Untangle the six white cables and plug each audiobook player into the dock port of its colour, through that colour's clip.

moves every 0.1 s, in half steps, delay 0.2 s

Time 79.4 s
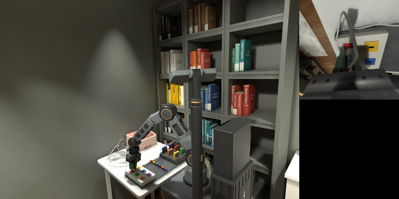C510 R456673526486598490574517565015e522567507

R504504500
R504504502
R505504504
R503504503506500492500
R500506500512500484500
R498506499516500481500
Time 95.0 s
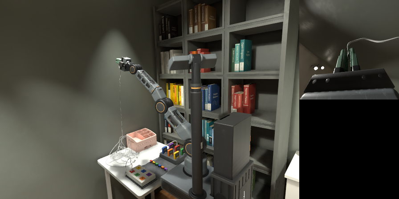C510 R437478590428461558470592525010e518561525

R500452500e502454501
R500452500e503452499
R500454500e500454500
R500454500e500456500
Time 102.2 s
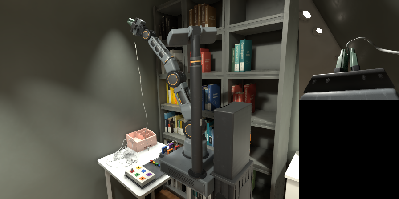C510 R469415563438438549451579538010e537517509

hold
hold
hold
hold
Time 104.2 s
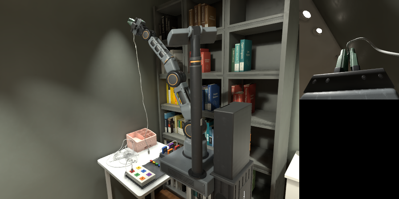C510 R469415563438438549451579538010e537517509

hold
hold
hold
hold
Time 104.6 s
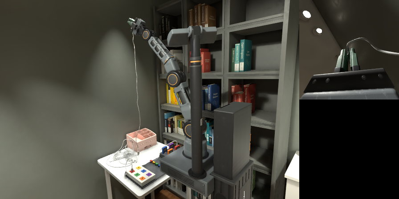C510 R469415563438438549451579538010e537517509

hold
hold
hold
hold
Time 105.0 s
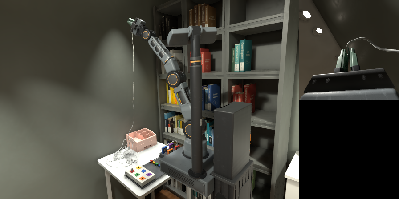C510 R469415563438438549451579538010e537517509

hold
hold
R493526534494504493500
R486554568488510488500
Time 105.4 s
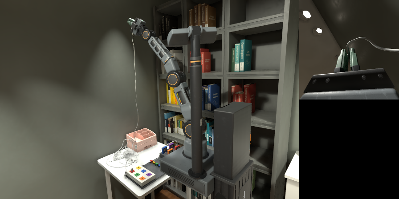C510 R469415563438438549451579538010e537517509

R486572586484512482500
R493576583481512480500
R502580576476514476500
R509584575473514472500
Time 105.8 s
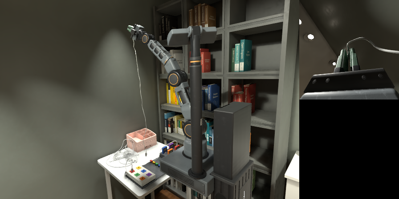C510 R466426576436449557462586534010e539516510

R519588568472514474500
R528588559475514477500
R538588551476514480500
R543588549477514483500
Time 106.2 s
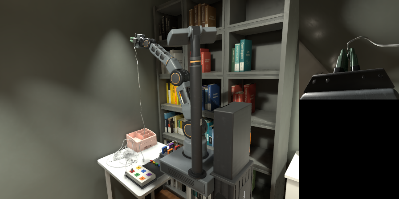C510 R469444591435472571481596520010e542515509

R548588549479514484500
R551586548479514484500
R553586547475516482500
R558586547471516482500
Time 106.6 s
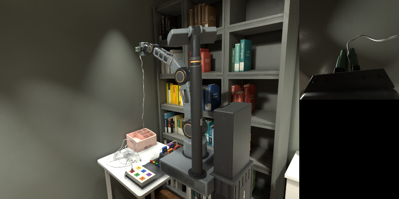C510 R478462601440491580495600507010e549513505

R560584547467516480500
R561582548465516480500
R562580546465516481500
R563580545465516481500
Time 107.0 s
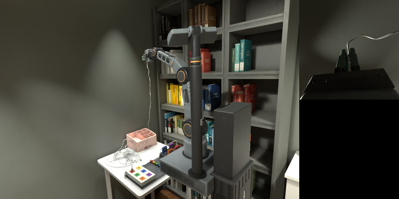C510 R490480611450516585508599486010e552513504

R566576544466516484500
R569576547467518485500
R571574546470518488500
R567566542474516490500
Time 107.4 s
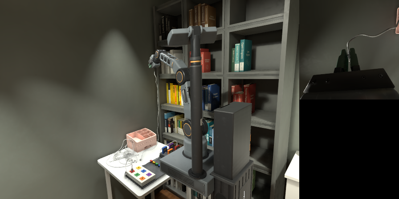C510 R503496620463543582517590460010e551514509

R542540524484510492500
R514514509
R500500500
hold
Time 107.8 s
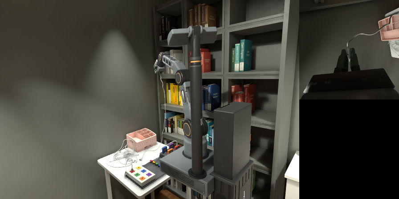C510 R514508628474557578518582445010e551516516

hold
R500502500
R498508499e500508500
R500518500e500520500
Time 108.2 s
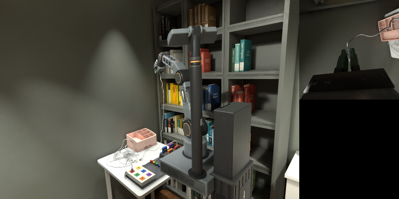C510 R514508628474557578518582446010e551516517

R500530500e500534500
R500542500e501540498
R500552500e502542496
R500554500e503542495
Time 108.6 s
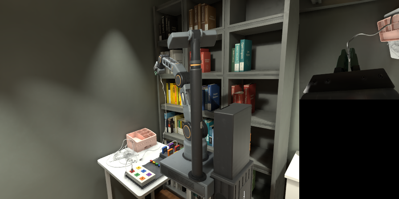C510 R514512628474557578518582446010e551520516

R500546500e501542498
R501542498e500542500
R500544500e500544500
R500544500e500544500
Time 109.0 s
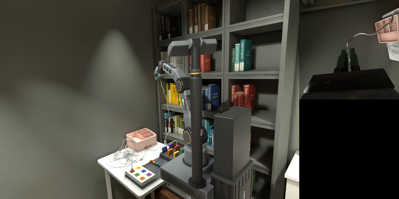C510 R514523628474557578518582446010e551528515

R500544500e500544500
R500544500e500544500
R500544500e500544500
R500542500e500544500
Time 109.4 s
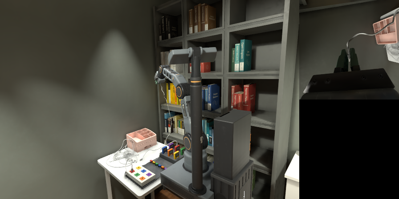C510 R514532628474557578518582446010e551537515

R500540500e499544502
R500542500e499544502
R500544500e500544500
R500544500e500544500
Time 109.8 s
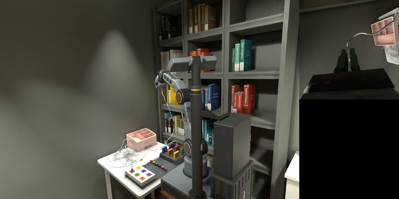C510 R514541628474557578518582446010e551547515

R500540500e499544502
R500536500e498546504
R500526500e497540507
R500512500e498522504
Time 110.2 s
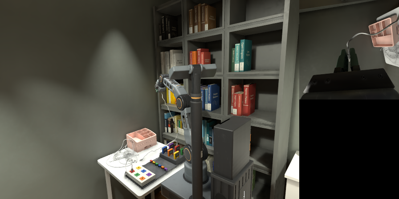C510 R514550628474557578518582446010e551556516

hold
hold
hold
hold
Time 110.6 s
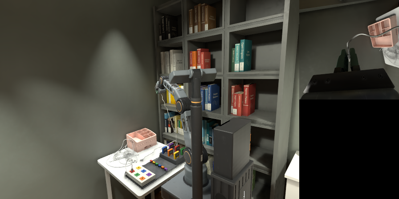C510 R514552628474557578518582446010e551561516

hold
hold
hold
hold
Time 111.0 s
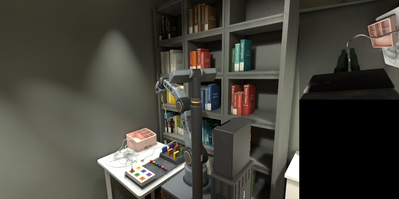C510 R514552628474557578518582446010e551561516

hold
hold
hold
hold
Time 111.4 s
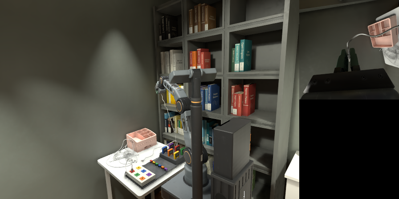C510 R514552628474557578518582446010e551561516

hold
R479546508487484481500
R458590514474468461500
R450618518465458451500
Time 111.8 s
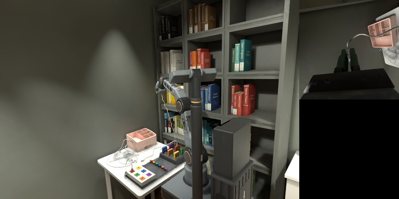C510 R514553628474558577519582445010e551561516

R454616509465454451500
R461616498466452455500
R467618491467450458500
R474618479471448462500
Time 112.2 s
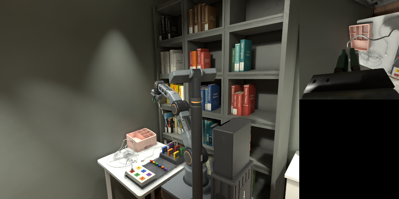C510 R504576630478582553561554442010e544568529

R480616471476446467500
R485614460478446472500
R490612456480446476500
R491610452481446478500
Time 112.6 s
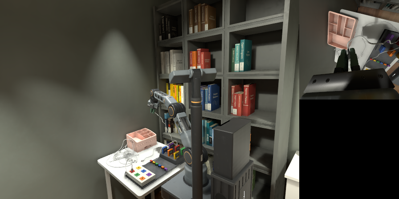C510 R499601625486595529590524464010e540573536

R490608449481446480500
R488610450480446482500
R488610450481444484500
R486608449485442489500
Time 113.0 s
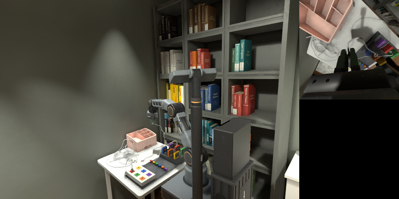C510 R497624615494599512600507499010e538572534

R483606450488442492500
R481604451494440495500
R480600453497442497500
R483580461500454500500
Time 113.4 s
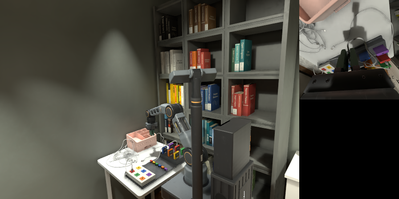C510 R493647605499600500592501539010e535573534

R488554473500468500500
R495528487500484500500
hold
hold
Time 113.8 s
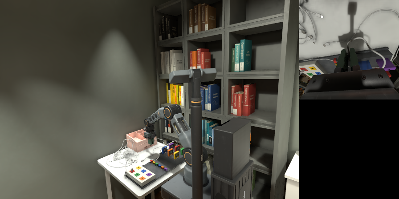C510 R490662598500600500576500565010e532574534

hold
R500500500
hold
hold
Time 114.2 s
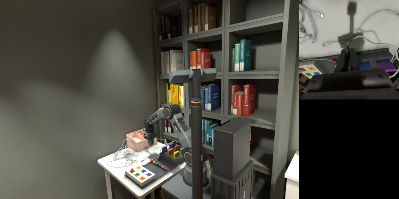C510 R490662598500600500576500565010e532575534

hold
hold
hold
hold
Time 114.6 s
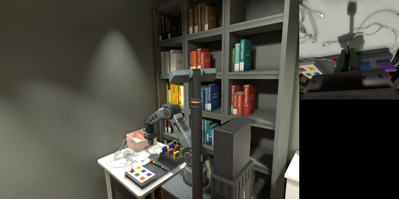C510 R490662598500600500576500565010e532575534

hold
hold
R465532486
R432566471
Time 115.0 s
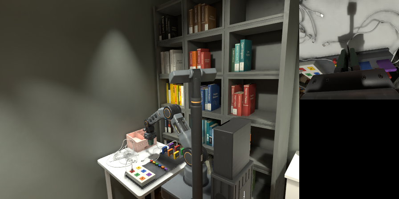C510 R490662598500600500576500565010e532575534

R432588466
R460584468
R498564462
R526540455
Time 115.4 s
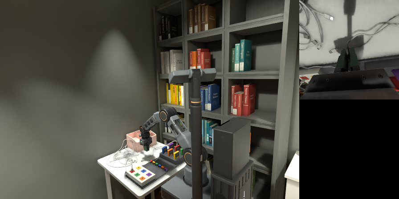C510 R480675592501600500576500565010e525580536

R543526450
R542524453
R525516470
R510506489
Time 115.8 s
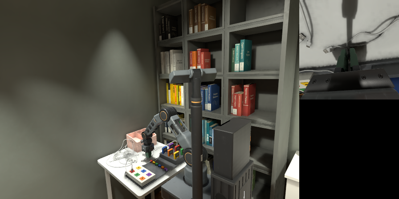C510 R485684583500600500576500565010e524579534

hold
R500500500
hold
R500500500499500502508
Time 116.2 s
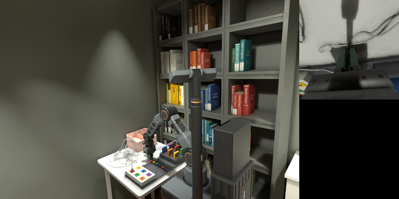C510 R487686580500600500576500565010e526577533

R500506500
R500512500
R500518500
R500518500
R499514502500500500508
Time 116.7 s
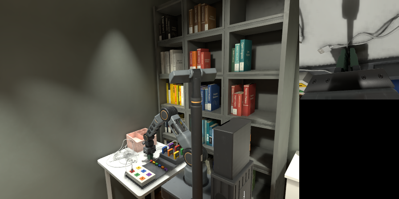C510 R487687580499600500576501565010e525578533

hold
R500504500
hold
hold
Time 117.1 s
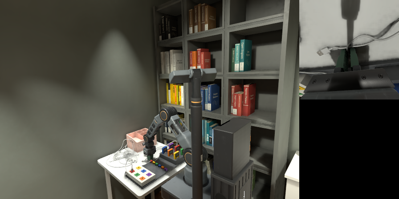C510 R487689580499600500576501565011e525578534

R500506500500500500509
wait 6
R498504499500500500508
R496502498
hold
hold
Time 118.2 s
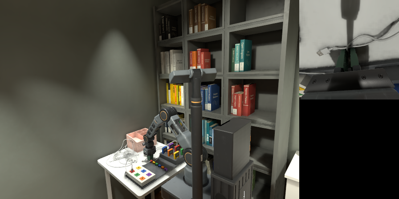C510 R487689580500600500576500565011e525579534

hold
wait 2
R502494496514500513500
R505486494528500524500
R510480493537500530500
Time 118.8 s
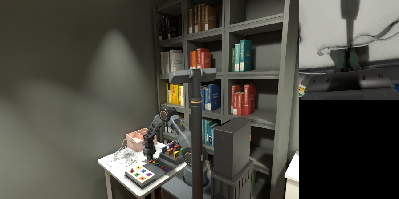C510 R487689580499600500576500565011e525579534

R510482493533500529500
R510490493520500518500
R509496491
R507496490
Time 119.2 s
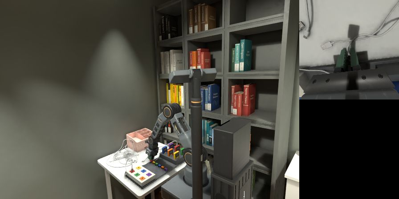C510 R489685579479595523576501565011e530571527

R507494490
R509494491494500495500
R512494488489500490500
R512496488484500486500
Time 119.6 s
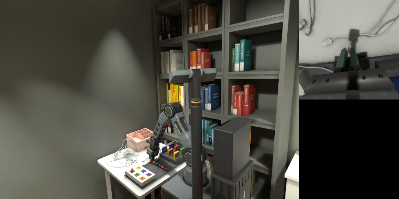C510 R490684577478594525576501565011e532569525

R514498484480498482500
R516502481476498480500
R511504485478500481500
R510504489480500482500
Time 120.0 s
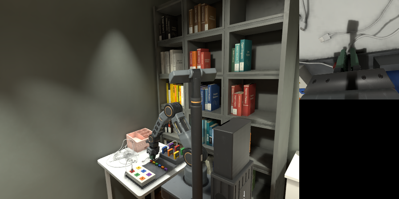C510 R492683575487598514575500566011e532569525

R508502493481500484500
R504502495489500490500
R504502495
hold
